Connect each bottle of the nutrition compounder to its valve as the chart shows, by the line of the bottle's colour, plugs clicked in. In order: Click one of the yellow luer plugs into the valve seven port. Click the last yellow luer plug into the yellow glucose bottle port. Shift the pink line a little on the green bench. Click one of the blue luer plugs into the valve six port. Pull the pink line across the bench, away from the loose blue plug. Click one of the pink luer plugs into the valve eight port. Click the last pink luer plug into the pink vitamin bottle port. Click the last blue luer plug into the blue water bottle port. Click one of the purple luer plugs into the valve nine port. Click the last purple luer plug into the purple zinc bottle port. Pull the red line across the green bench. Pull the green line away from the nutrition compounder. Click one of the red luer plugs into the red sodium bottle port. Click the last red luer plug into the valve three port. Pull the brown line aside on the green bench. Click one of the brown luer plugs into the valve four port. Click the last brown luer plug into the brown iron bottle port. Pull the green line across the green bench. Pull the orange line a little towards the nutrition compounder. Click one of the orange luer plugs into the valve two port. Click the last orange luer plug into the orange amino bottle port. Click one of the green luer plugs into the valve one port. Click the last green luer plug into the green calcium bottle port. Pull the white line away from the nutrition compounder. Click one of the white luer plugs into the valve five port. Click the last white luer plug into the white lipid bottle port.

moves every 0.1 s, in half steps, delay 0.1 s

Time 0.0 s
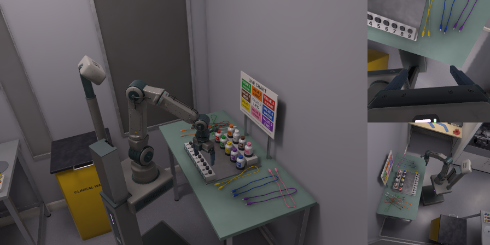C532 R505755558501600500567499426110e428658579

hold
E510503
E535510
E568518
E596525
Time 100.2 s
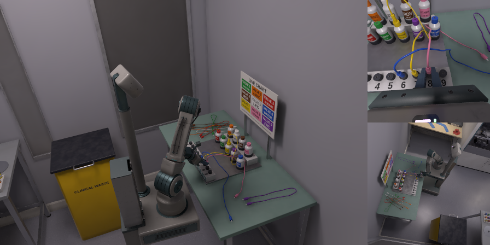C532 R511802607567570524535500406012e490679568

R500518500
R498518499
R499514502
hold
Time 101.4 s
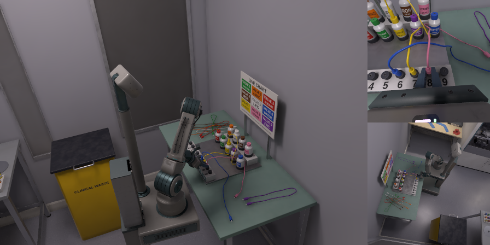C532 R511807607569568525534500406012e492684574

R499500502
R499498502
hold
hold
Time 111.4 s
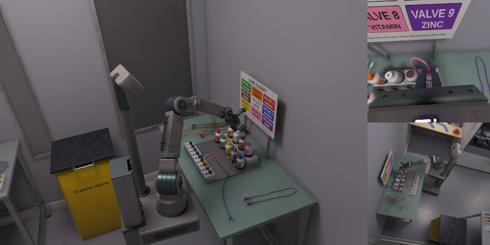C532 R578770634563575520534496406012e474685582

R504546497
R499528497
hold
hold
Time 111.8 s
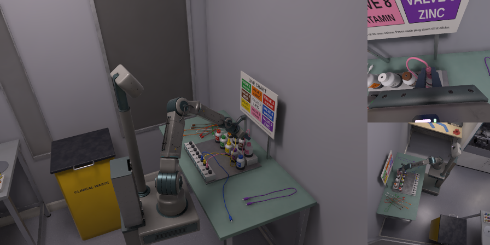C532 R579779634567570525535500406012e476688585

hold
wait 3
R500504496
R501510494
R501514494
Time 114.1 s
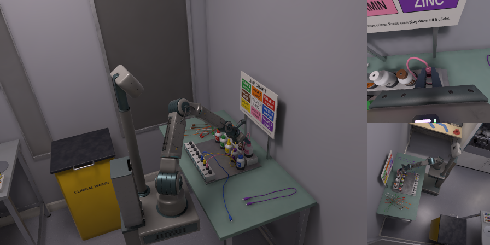C532 R580785633567570525535500406012e477690587

R498498499500500500516
hold
hold
hold
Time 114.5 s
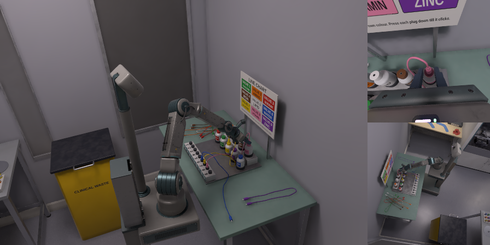C532 R579785633567570525535500406028e477690587

R496494498
R487484494
R474472489
R461458485
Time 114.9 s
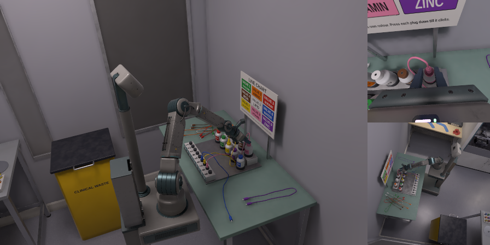C532 R578783632567570525535500406028e476689586

R457446479494496504497
R459436469484490510500
R467432457475484515500
R472434448470480516500
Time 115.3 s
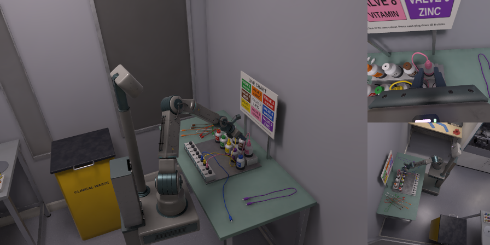C532 R570773628564573523538497408025e469680579

R471442441469478518500
R470450434471478519500
R470460430470480521500
R470470425468480520500
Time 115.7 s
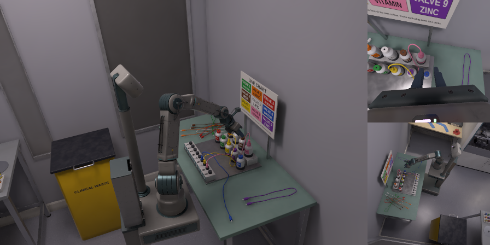C532 R564761616551584516552484416025e469670563

R468482424470478521500
R465492421470478521500e500482460
R465502416470478521500e499486466
R464512415470478521500e500490469
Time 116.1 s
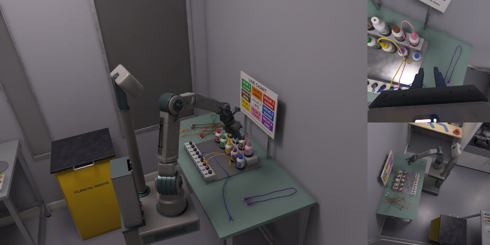C532 R556756598536593502569475432025e470664550

R464520414472478522500e502492472
R464528409472478522500
R464538409472478520500
R464544409472478520500
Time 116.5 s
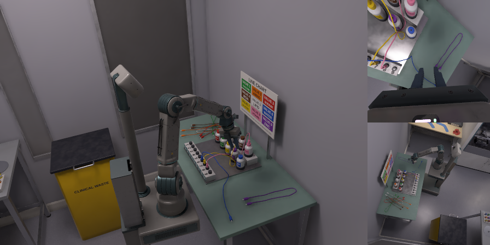C532 R550760583524596489581474447025e470663546

R465550407472476520500
R467554408472476520500
R469558409471476519500
R471560410471476519500
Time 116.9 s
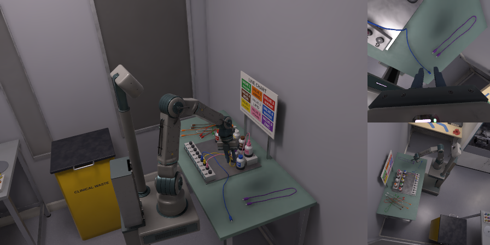C532 R542770564514596474591478466025e472662545

R472564411472476517500
R475566414472476515500e520522550
R480566419472476515500e523530562
R482564427471474515500
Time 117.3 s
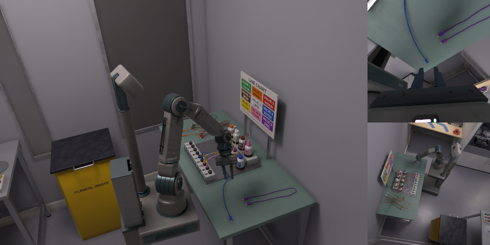C532 R537784545508590456598485487025e476666552

R488564434471474513500
R490566444470476512500
R492564456471478510500
R495560473474478507500
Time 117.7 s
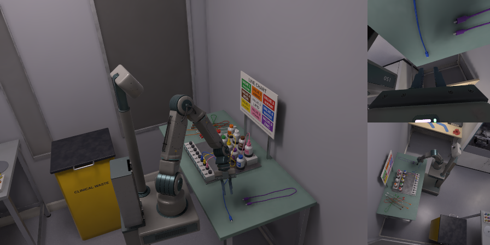C532 R534798531509580440600494507025e482676568

R498552486482484505500
R499544493490492502500
R501534498
R500524500
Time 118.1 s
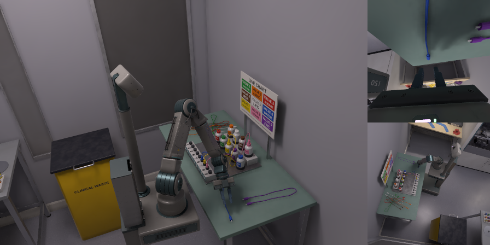C532 R533810527513571430598501519025e487691585

R500512500
R500504500
hold
hold
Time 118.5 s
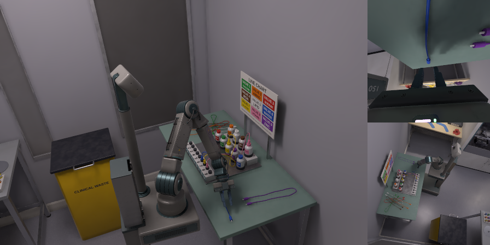C532 R533812527513571430598500519025e488693585

R505520476500506500500
R508540453500510500500
R510546447500508500500
R506538461500504500500
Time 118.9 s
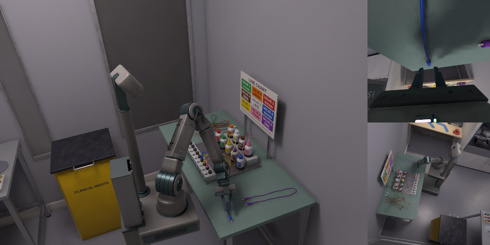C532 R534818521510571430599500514025e492697587

R502530477
R501526489
R502520496
R501512498500502500491
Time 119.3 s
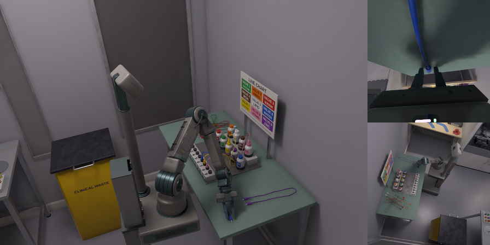C532 R535824517509570430599500513025e499706590

R502506501
R498508499502500501500
hold
hold
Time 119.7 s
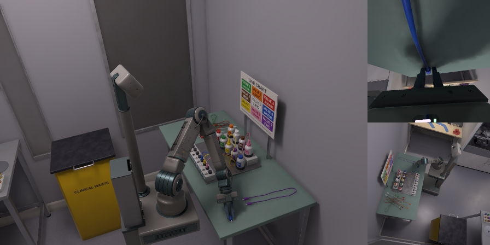C532 R535824517509570430599500512017e499706590

R498504499502500501483
R498502499
hold
hold
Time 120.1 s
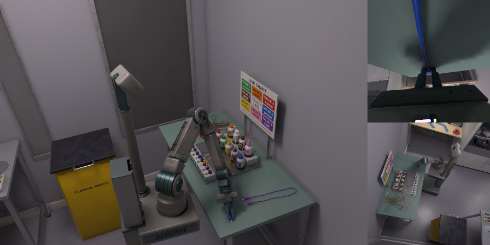C532 R535824517509571430599500512013e499706590

R498498499
R498480504504504500500
R501456512511508496500
R506436529518514491500
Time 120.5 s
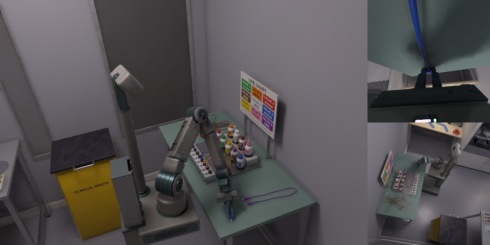C532 R535822518508572431599499511013e499704588

R510426547524520487500e465394421
R514424562527524486500e461400416
R517430571527524486500e460416418
R519436576527524486500e462434428
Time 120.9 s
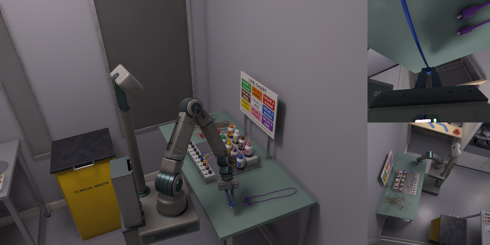C532 R537806528506582444599489495013e493683573

R520438581527526486500e463448439
R523440585526526484500
R526442588524526483500
R525444590524526483500
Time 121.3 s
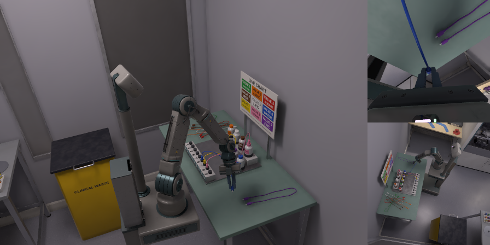C532 R542794545507591459595481475013e485672560

R526446593524526483500
R528450594522526482500
R529452595523526480500
R528454594523526480500
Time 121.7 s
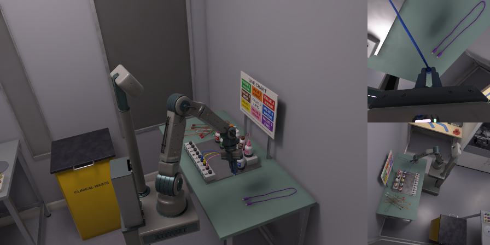C532 R547782564513595472585475454013e479668555

R527454591521526479500
R528456589520526478500
R528460587520526477500
R528464585520524477500e479508525
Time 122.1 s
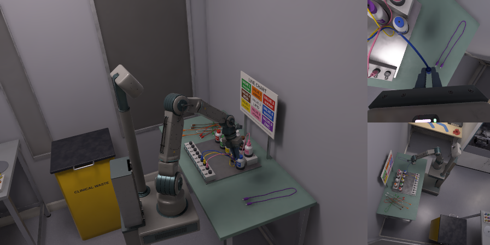C532 R553773583523596483571472435013e476667556

R526468579520524477500
R525472577519524476500
R523476571519524474500
R522482564519524474500
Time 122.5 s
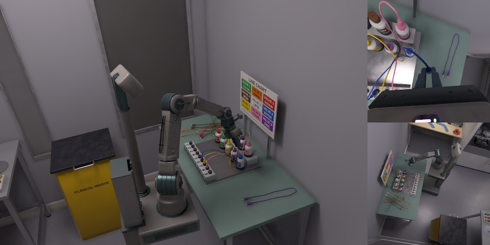C532 R558766600537592491553471420013e472670562

R519488556519524474500
R518498549521522475500
R515508543521520475500
R513520533523520476500
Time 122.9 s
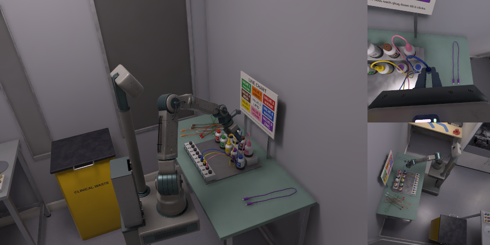C532 R562765611552585497534476409013e466673570

R510534525524520474500
R507554517527520477500
R504572511528518480500
R503580504525516485500
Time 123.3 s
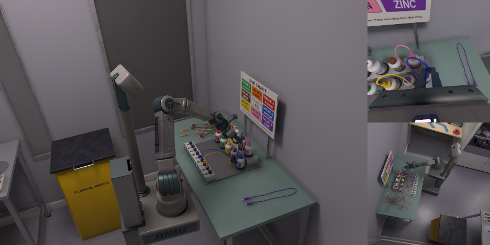C532 R564773616565576502517489402013e459681580

R501580498520512490500
R499566497513506495500
R499548497505502498500
R498526499
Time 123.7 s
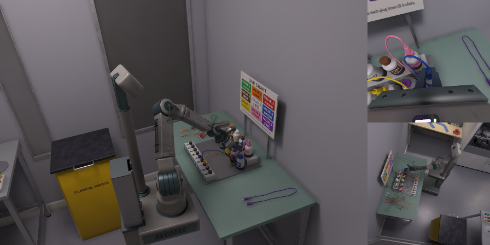C532 R564789617571571507509500400013e456694592

hold
hold
hold
hold
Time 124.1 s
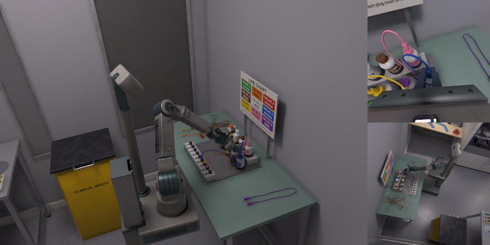C532 R564791617570571507509500400013e456694593

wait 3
R500506500
R500510500
R502514501
R500516500
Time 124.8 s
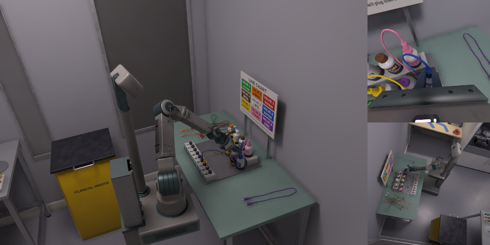C532 R564792617570571507509500400013e456695593

R500520500
R500522500
R501516498
hold
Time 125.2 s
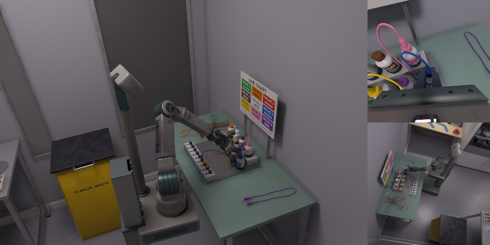C532 R564795617571570507509500400013e457697595

hold
R500520500
R500530500
R500528500
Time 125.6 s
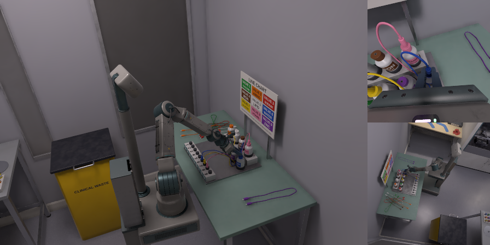C532 R564795617571570507509501400013e457698595

hold
hold
R500510500
R501500498
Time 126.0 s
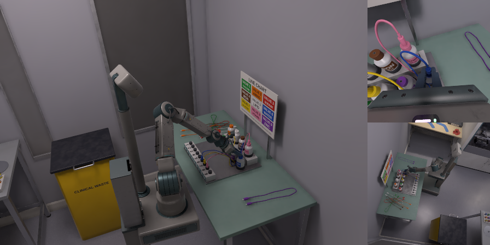C532 R564796617572569507509500400013e456700596

R501498498
hold
hold
R499498497500500500515
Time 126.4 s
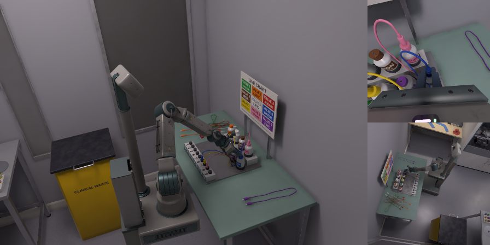C532 R564796617570571507510500400013e457698595

hold
hold
R499498502
R495494502
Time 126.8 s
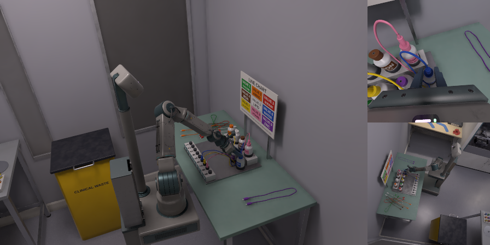C532 R564796617570571507509500400028e457697595

R487486500
R473472496
R458458495
R459442493499500506500
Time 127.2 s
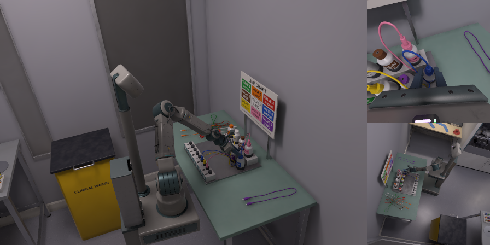C532 R561793617570571507510500400028e454695593

R471426490495502520500
R490416484494502530500
R500412478493500537500
R502418470492500539500
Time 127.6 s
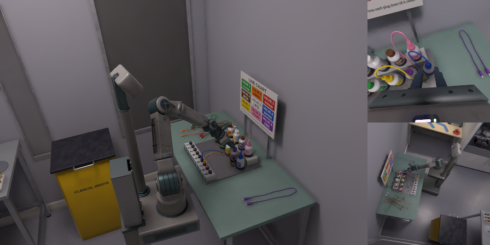C532 R555779615562579505509499400028e454681580

R505428462492500539500
R506444456494500539500
R507460450494498539500
R508476444494498539500
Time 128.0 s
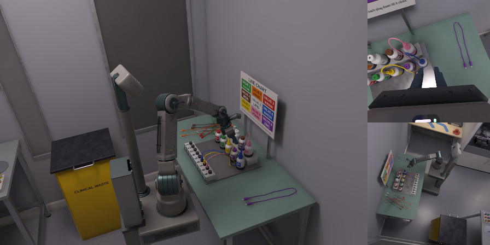C532 R556764607539592501510497401028e467670564

R509490440494498539500
R511504436495498538500
R513516433495498538500e555516507
R512528430494498539500
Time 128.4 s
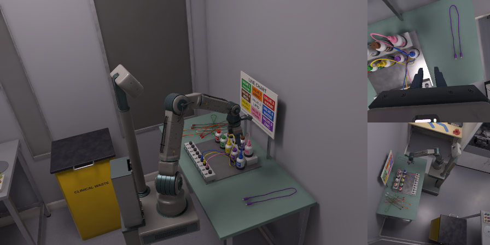C532 R557761595512599497513496401028e478669559

R515538427494496539500
R517548424495496538500
R520556423495498538500
R521562426495498538500
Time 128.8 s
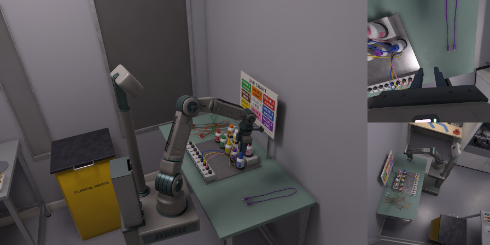C532 R560769580485599494516496401028e491675561

R525568426493496537500
R526572428495496538500
R527574431495498538500
R529578436496498536500e598598499
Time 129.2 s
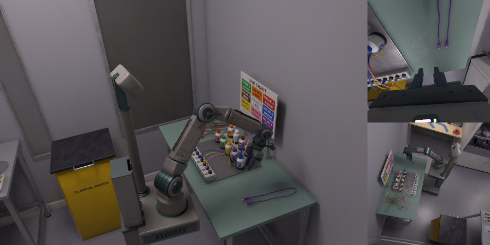C532 R565782564459591489520497402028e511688563

R528582443494498535500
R524582456495498533500
R517580470498500528500
R510568485499500520500
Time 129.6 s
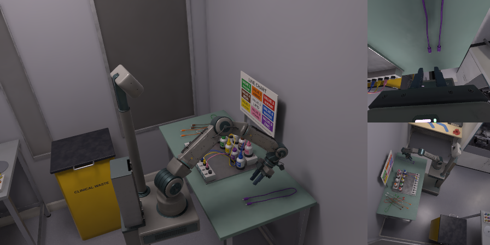C532 R571799553438577486521499402028e531709562

R504552493
R501536498499500502500
R500524500
R500514500
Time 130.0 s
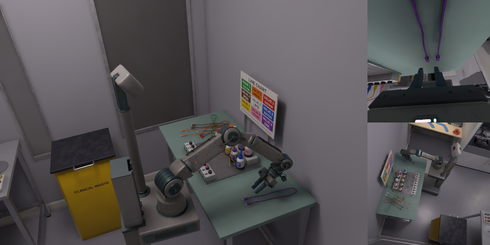C532 R572811550431571485521501402028e538721560

hold
hold
hold
hold
R472518498500496500500
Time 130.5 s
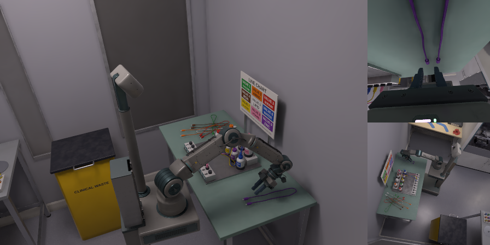C532 R572812550431571485521500402028e538722560

R447538494500492500500
R442544496500492500500e480492528
R457536497500494500500e486500524
R475530497
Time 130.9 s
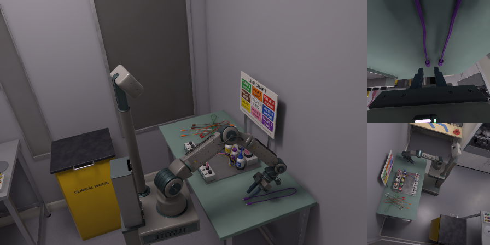C532 R564818550431571483525500403028e536721564

R488526497
R496520498
R500512500500500500488
R502506501
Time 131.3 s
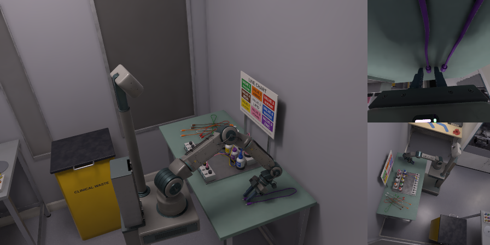C532 R560824549432571482526500404028e535723566

hold
hold
hold
hold
R500504500501500498483
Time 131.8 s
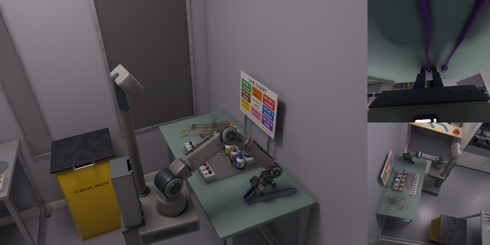C532 R560824549431570482526500404017e536723565

R500502500
hold
hold
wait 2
R500490500506502496500
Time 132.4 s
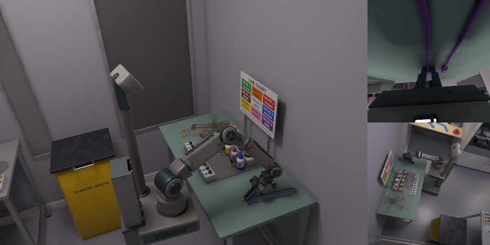C532 R560824549432571482526501404012e536723565

R502480501515504492500
R505470503526506488500
R508470506530508484500
R512470508533510478500
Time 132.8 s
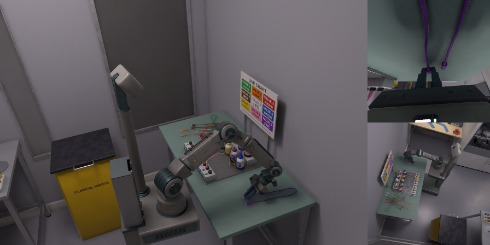C532 R561820550436577493524511404012e535716562

R513470511530510475500
R512470512527512471500
R514470513522512469500
R514470513517512466500
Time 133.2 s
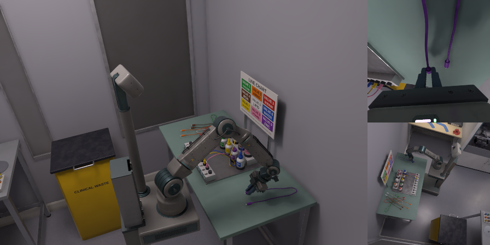C532 R564814552452587514520527406012e531702553

R513472515513512464500
R512472517509512464500e451442487
R512472517505512462500e446446492
R512472517501512461500e444446492
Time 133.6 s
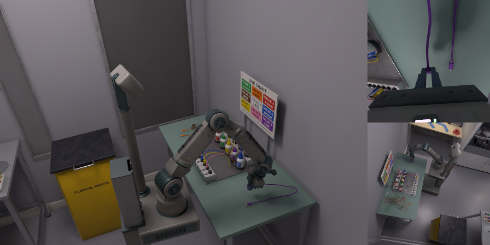C532 R566808555477594525520530407012e522689549

R510474516499510462500e444450492
R510474516497508461500
R509474518494508462500
R506474519493508461500
